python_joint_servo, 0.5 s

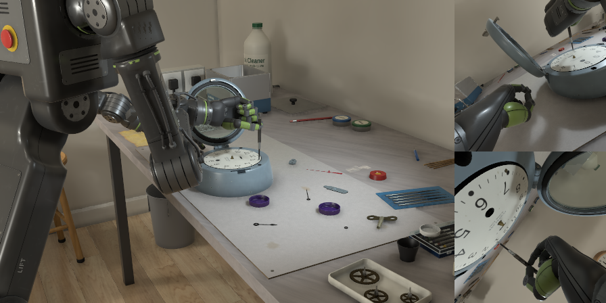R joints 8 12 -42 103 -63 -83 -11, 462 -227 151, 27 -95 -16, 95 28 -9, 0, tips 17 36 107, 19 52 107, 7 45 63, -10 43 56, -22 42 51. L joints 37 40 -80 98 1 -24 68, 449 44 26, 15 -34 -93, -83 47 -31, 0, tips 33 -78 94, 29 -110 122, 5 -40 64, -10 -38 59, -22 -37 54. Torso joints 473. Base. Camera -638 -989 554, 74 59 -33, 61 -79 -4
right.servo_j([0.141, 0.213, -0.732, 1.803, -1.105, -1.454, -0.195])
right.gripper.move(0.000)
right.move_thumb(0.017, 0.036, 0.107)
right.move_index(0.019, 0.052, 0.107)
right.move_middle(0.007, 0.045, 0.063)
right.move_ring(-0.010, 0.043, 0.056)
right.move_little(-0.022, 0.042, 0.051)
left.servo_j([0.654, 0.692, -1.404, 1.710, 0.019, -0.417, 1.195])
left.gripper.move(0.000)
left.move_thumb(0.033, -0.078, 0.094)
left.move_index(0.029, -0.110, 0.122)
left.move_middle(0.005, -0.040, 0.064)
left.move_ring(-0.010, -0.038, 0.059)
left.move_little(-0.022, -0.037, 0.054)
torso.move(0.473)
base.move(0.000, 0.000, 0.000)

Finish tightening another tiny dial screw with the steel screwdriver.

right.servo_j([0.146, 0.225, -0.744, 1.804, -1.094, -1.451, -0.189])
right.move_thumb(0.019, 0.049, 0.101)
right.move_index(0.023, 0.037, 0.094)
right.move_middle(0.007, 0.046, 0.063)
right.move_ring(-0.011, 0.042, 0.056)
right.move_little(-0.021, 0.041, 0.052)
left.move_middle(0.005, -0.039, 0.065)
left.move_little(-0.022, -0.037, 0.055)
